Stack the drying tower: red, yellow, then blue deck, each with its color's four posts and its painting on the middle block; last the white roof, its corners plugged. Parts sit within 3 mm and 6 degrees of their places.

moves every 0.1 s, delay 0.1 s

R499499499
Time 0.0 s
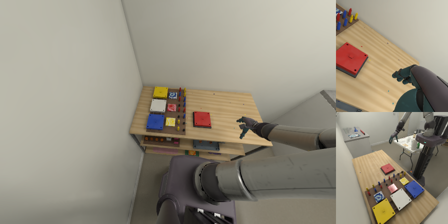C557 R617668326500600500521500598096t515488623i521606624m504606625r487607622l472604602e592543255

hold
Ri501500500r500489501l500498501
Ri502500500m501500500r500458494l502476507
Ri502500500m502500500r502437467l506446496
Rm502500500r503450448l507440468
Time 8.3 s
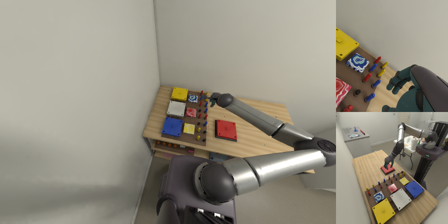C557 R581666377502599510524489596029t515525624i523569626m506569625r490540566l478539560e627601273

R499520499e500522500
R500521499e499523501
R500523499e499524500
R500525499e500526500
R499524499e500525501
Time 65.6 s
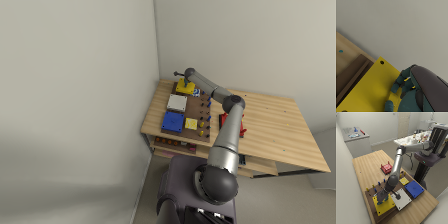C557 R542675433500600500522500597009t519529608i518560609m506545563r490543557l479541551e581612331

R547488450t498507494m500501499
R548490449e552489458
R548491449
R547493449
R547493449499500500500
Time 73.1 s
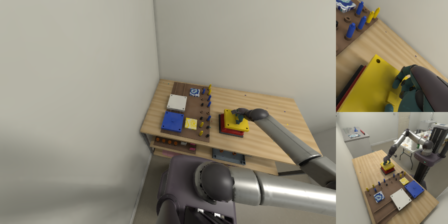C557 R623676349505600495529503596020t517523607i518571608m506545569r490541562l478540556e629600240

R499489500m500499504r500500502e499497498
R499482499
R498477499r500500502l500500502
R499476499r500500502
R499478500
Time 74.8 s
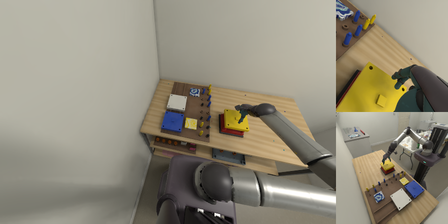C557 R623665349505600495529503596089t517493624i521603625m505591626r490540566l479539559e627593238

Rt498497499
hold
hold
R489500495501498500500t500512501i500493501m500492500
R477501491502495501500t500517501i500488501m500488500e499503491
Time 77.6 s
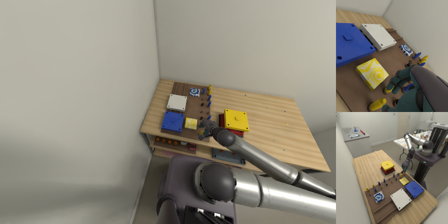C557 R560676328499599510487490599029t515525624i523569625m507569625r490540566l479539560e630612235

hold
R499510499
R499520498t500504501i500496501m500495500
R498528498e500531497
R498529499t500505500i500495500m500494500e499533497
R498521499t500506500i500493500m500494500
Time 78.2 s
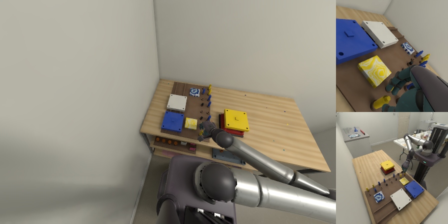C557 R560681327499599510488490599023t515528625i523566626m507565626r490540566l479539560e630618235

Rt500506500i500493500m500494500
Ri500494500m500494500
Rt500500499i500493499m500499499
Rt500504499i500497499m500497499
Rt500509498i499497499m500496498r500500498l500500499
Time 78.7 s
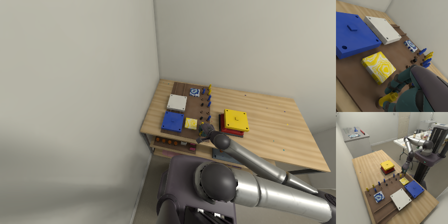C557 R560687327499599510488490599012t515532625i524558626m507560626r490540566l479539560e629624234

R500500500t501512497i499497499m499495498r500500497l501500497
Rr500500497
Ri499496498r500500497l501501497
Rt500509497i499495498r500500497
R500494500r500500497l500500498
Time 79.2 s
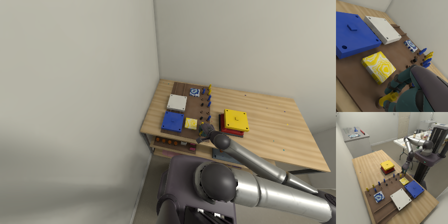C557 R560687327499600510488490599010t516534625i524558626m506560626r490540563l479540557e629624234

R500483500r500500497l500500498
R507471500501502500500e500471494
R520462500500505500500r500501497l500501498e496457482
R536461500500509500500e490453469
R549464501500512500500t501511497i499495498m500494497l500501498e485453462
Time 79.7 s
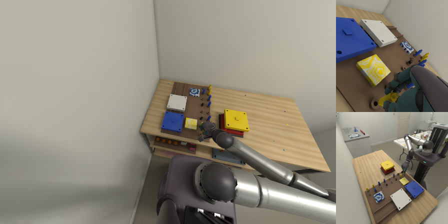C557 R562679327499599510490490599010t515533624i524558626m506560626r490540559l479540553e629615232

R556469502500515500500t501512496i499494498m500493497r499501499e483459461
R560472502501516500500t501513496e480465465
R561473502500516500500r500501499e481469470
R561473501500516500500r500501499e482473475
R562475502500516500500e485478481
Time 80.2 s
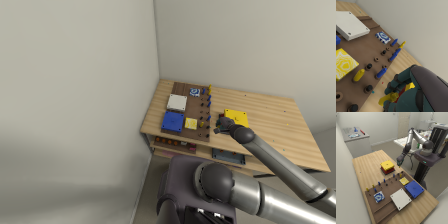C557 R585666328501599510510490599010t515534624i524557625m506559626r490542557l478541552e622598217

R563479502500517500500e488483487
R564483502500517499500e492490491
R565488502500518499500e496494495
R565492502500517499500e499497499
R564496502500517500500e502500503
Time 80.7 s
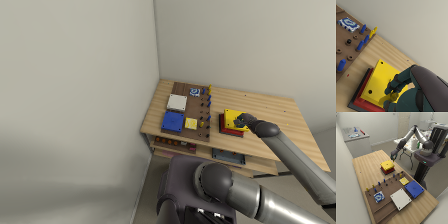C557 R612657329503599509534490594010t515534624i524557625m506559626r490542556l478541551e617591212

R554503501500514500500e504505505
R538513501500510500500
R521517500500506499500
hold
R501505500
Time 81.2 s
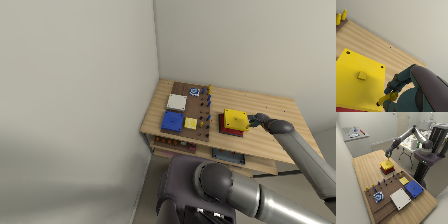C557 R633660330505600508551490586010t515534624i524557625m506559626r490542556l478541551e619593213

hold
hold
R499499500
hold
hold
R499498500
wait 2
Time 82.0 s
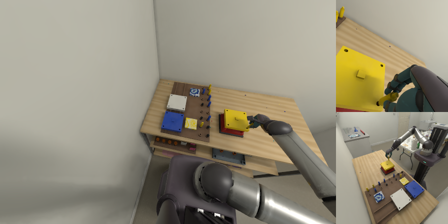C557 R634661330505599508551490585010t515534624i524557625m506559626r490542556l478541551e619594214

hold
R498500500
R497502500
R497504500
R498504500
R499505500
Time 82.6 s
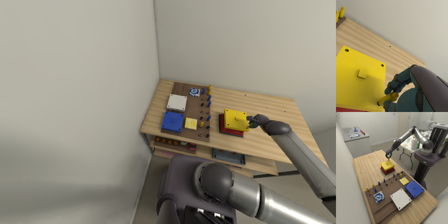C557 R634662330505599508551490585010t515534624i524557625m506559626r490542556l478541551e619594214

R499506500
R499508500
R500508500
R500506500
hold
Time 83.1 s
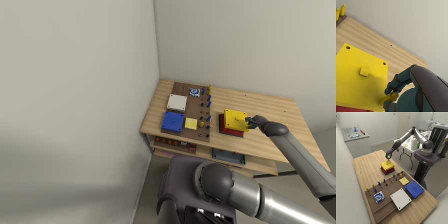C557 R634665330505599508551490585010t515534624i524557625m506559626r490542556l478541551e620596214

R499500500
hold
hold
Rt500506499i499497499m500497499
Rt500499500i500499500m500499500
Rt500498500i500502500m500502500
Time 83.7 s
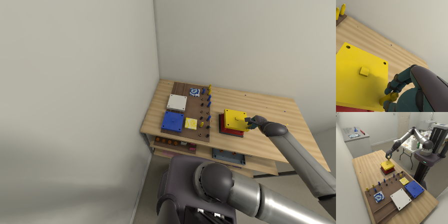C557 R634666330505599509551490585010t515533625i524558625m506560626r490542556l478541551e620597214

Rt500496500i500504500m500504500
Rt500492500i501512500m500510500r500499502l500499502
Rt500493500i500510500r500497503l500499504
Rt500496500m500505500r500499506l500499503
Ri499501500r500499504l501498503
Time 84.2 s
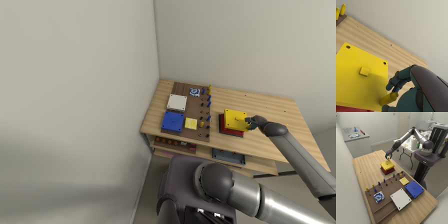C557 R634666330505599508551490585029t515525625i524569626m506569626r490540559l478540554e620596214

Rl501498503
Rr500500502l501499503
R499498500r500500502
R499494500r500500502
R499487500r500500502l500500501e498495498
R499477500r500500502l500500501e496490497
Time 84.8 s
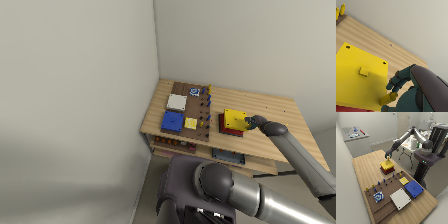C557 R634665330505599509551490585030t515524625i523569626m506570626r490540564l479539558e620596214

R488473502500499500500e495485498
R471473506500496500500e496482503
R452483510500494500500e500486509
R440497512500492500500e506495514
R434511514500491500500e512503521
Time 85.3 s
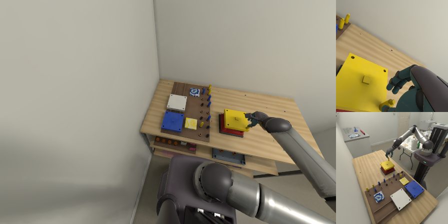C557 R626656332505599509548490587030t515524625i523569626m506570626r490540566l479539559e619591215

R433519513500491500500e515510530
R433523514500491500500e518514537
R434523514500491500500e519519543
R434523514500491500500e519522550
R434523513500491501500e516524556
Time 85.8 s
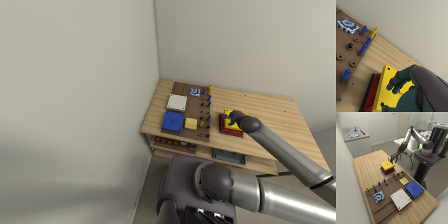C557 R599663338504599509537490592030t515524625i523569626m506570626r490540566l479539559e625594228

R434523513500492501500e515526561
R435523513500492500500e511527567
R442521511500493500500e506526564
R453518509500494500500e501520555
R469512506501496500500e499516536
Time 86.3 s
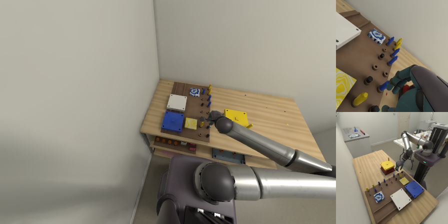C557 R572673343503600510525490596030t515524625i523569626m506570626r490540566l479539559e631605253

R483507502
hold
hold
hold
hold
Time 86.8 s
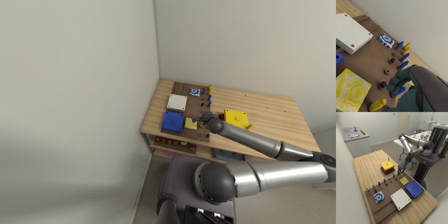C557 R564676345502599510522489597030t515524625i523569626m506570626r490540566l479539559e631609263

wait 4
R500510499
R500520498t500506500i500494500m500494500
R499529498e501523503
R499529499t500506500i500494500m500494500
R499521499t500505500i500494500m500494500
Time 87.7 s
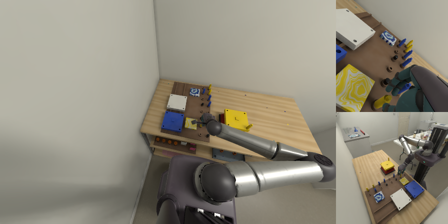C557 R564683344502599510522489597019t515529625i523563626m506564626r490540566l479539559e631613263

Rt500505500i500494500m500494500
R500503499t500505499i500494499m500494499
Rt500503499i500498499m500498499
Rt501507498i499497499m500497498r500500499l500501499
Rt501512496i499496498m500495497r500500497l501501498
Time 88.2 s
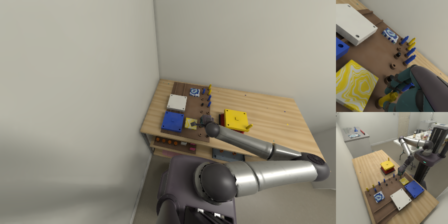C557 R564687344502599511522489597012t515532625i524559626m506560626r490540566l479539559e631617264

Rt501512496i499494498m500494497l501501497
Rr500500497
Rr500500497l500500498
Rr500500497l500500498
R499493499r500500497l500500498
R500482499
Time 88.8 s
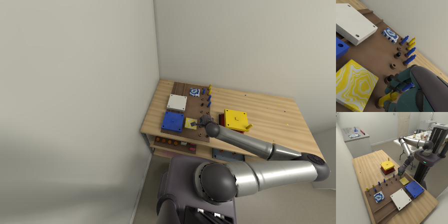C557 R564687344502599510522489597010t515534624i524558625m506559625r490540561l479540555e631617264

R508469501r500501497l500501498e500475489
R523459504500502500500e499465477
R538457507500504500500e500462463
R551459509500505500500r500501499l500501498e497463457
R557464510500505500500e495465456
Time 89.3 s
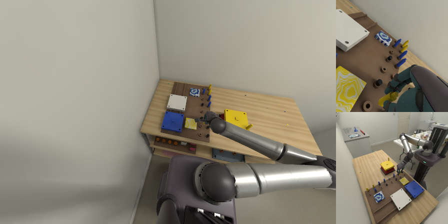C557 R570675346503599510524490597010t515534624i524558625m506559625r490541557l478541552e631607257

R561466511500506500500e493470461
R562468511500506500500r499501499e492474467
R563471512500506500500e493480473
R565477512501506500500e494487479
R567484512501507500500e496493486
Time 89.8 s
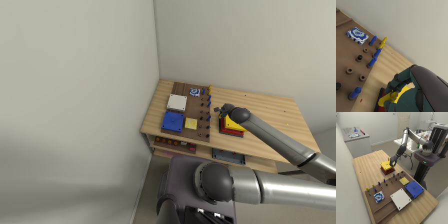C557 R595661350503600509532490594010t515534624i524558625m506559625r490542556l478542551e628594242

R568490512501507500500e498498492
R568493512500507499500e500502498
R568495512500507499500e502506501
R567496512500507499500e503507506
R557503510501506500500
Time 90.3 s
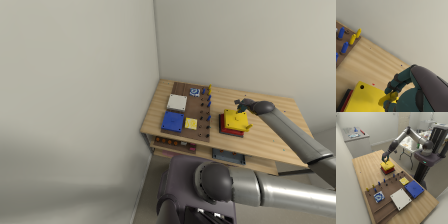C557 R624657356504599509541490591010t515534624i524558625m506559625r490542556l478542551e627593239

R540513507
R522518504500502500500
R509513501500501499500
hold
hold
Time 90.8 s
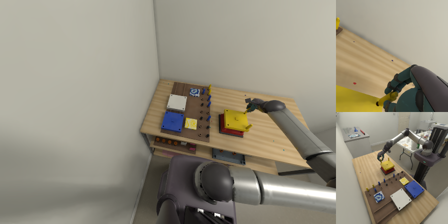C557 R641661359504600509546490588010t515534624i524558625m506559625r490542556l478542551e629598241

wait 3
R498498500
hold
hold
R497499500
R497500501
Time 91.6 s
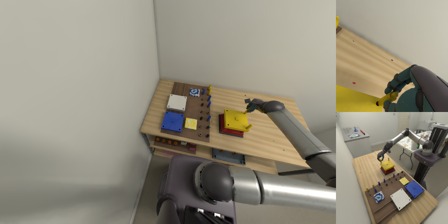C557 R641662359505599509546490588010t515534624i524558625m506559625r490542556l478542551e629598241

R497502501
R498503501
R498505500
R499506499
R499507499
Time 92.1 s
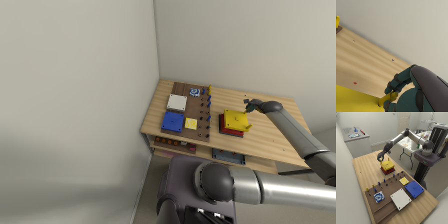C557 R640663360505599509546489588010t515534624i524558625m506559625r490542556l478542551e629598242

R499508500
hold
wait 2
R499499499
hold
hold
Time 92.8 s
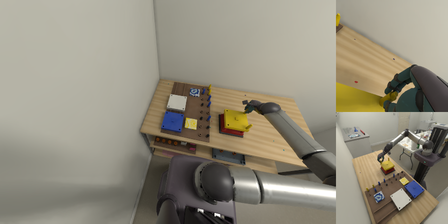C557 R640666360505599509546490588010t515534624i524558625m506559625r490542556l478542551e629600243

Rt501506499i499497499m500497499
Rt499500500i500499500m500499500
Rt500498500i500502500m500502500
Rt500496500i500504500m500504500
Rt500492500i500511500m500510500r500499502l500499501
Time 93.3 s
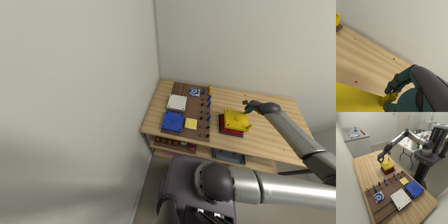C557 R640666360505599509546490588013t515532625i524559626m506560626r490542556l478542551e629600243

Ri500509500m500508500r501497503l501498505
Rt500496500r500499506l500499504
Rm500501500r500500504l501498504
Rr500499503l501499504
Rr500500502l501499504
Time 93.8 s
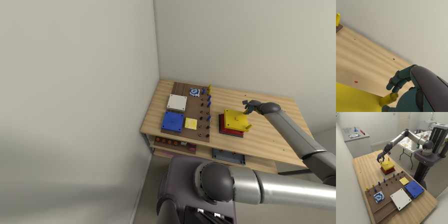C557 R640666360505599509546490588030t515524625i524569625m506569626r490540561l478540555e629600243

R499497499r500500502e500502499
R499494499r500500502e500501499
R499487499r500500502e499496499
R498479500e498490499
R493473508500499500500e498487506
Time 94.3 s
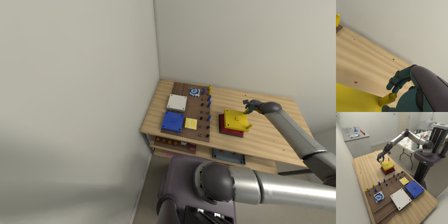C557 R640664360505599509546490588030t515524625i524569625m506569626r490540565l479539559e629599242

R484473522500498500500
R474481537500497500500r500500501
R467494548500496500500
R463507553500495500500e500507554
R462515554500495500500e498513557
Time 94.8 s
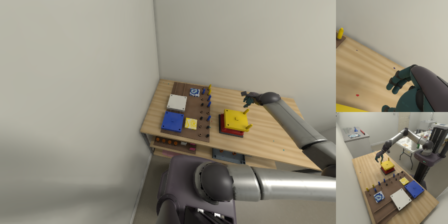C557 R634656370505599509543490590030t515524625i524569625m506569626r490540566l479539559e629595252

R462518554500494500500e495515558
R462519554500495500500e492516557
R462519554501495500500
R462520554501495500500
R463519554501495499500
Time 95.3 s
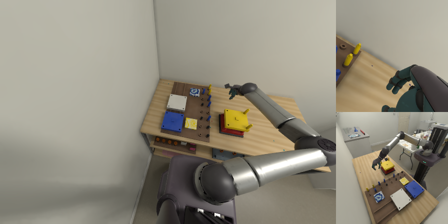C557 R618663393503600509536490593030t515524625i524569625m506569626r490540566l479539559e627600276

R463519554501494499500
R463519553500495500500e474522555
R464519552500495500500
R468517546501496500500
R474515536501496499500
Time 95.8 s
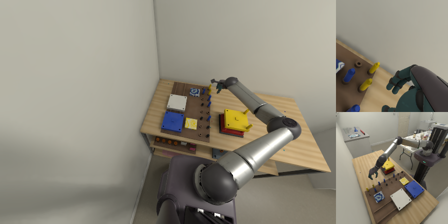C557 R603672416503600509529491595030t515524625i524569625m506569626r490540566l479539559e617608299

R483510523
R491505512
hold
hold
hold
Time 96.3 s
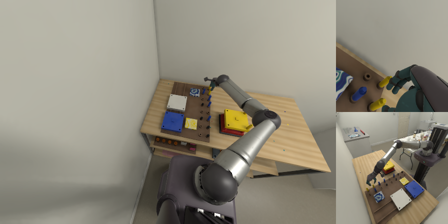C557 R596676427503599510525490596030t515524625i524569625m506569626r490540566l479539559e610612309

hold
hold
hold
R501499499
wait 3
R498509498
R498520498t500506500i500495500m500494500
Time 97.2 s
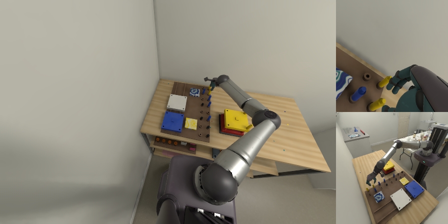C557 R596676427503599510525490596030t515524625i524569625m506569626r490540566l479539559e610612309

R497528498
R499529498t500506500i500495500m500494500
R499520498t500505500i500495500m500494500
Rt500505500i500495500m500494500
Rt500505500i500494500m500494500
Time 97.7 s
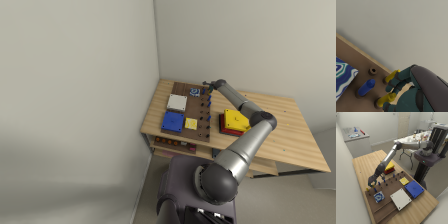C557 R596686426503599510525490596016t515531625i524563626m506562626r490540566l479539559e610617309

R499500499t500500499i500494500m500499499
Rt500503499i499499499m500497498
Rt501508498i499498499m500495498r500501499
Rt501511497m500495498r500500497l500500498
Ri499497499l501500497
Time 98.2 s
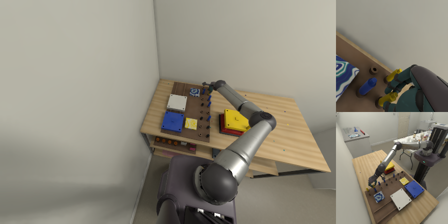C557 R596687426503599510525490596011t515533625i524559625m506559626r490540566l479539559e609617310

Ri499496499m500494498r500500497
Rt500508498r500500497l501501497
R500493499r500500497
R500482499e502495498
R501466493r500500497l500500498
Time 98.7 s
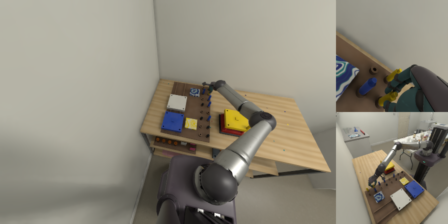C557 R596686426503599510525490596011t515533625i524559626m507559626r490540561l479539555e609617310

R502453482500501500500
R503449467500502500500t501510497i499496498r500501498l500501498
R504456452t501511497m499494497r500501498e525469461
R505467440500503500500t501512496i499495498m499493497l500501499e528474451
R506478433500503501500t501513496r499501499
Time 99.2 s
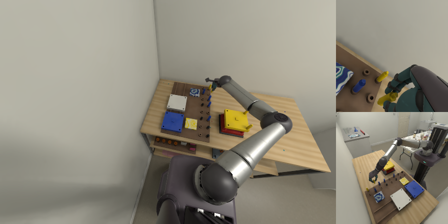C557 R596670418503599510527489596011t515533625i524559625m506559626r491541558l479540552e616606301

R507484430500504501500r499501499l500501499
R507488429499504501500e521482441
R506489429499504500500r500501499l500501499e517483440
R506489429499504500500e513484439
R506489428e509483435
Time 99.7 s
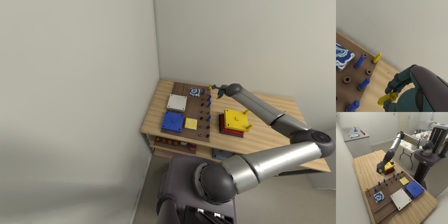C557 R599663389503599510532489594010t515534624i524559625m506559626r490542556l478542551e626598277

R506489428500503500500e505484433
R506489428500504500500e501485430
R506490429499504500500e496486430
R506491429499504500500e490486429
R506493430499504501500e485488427
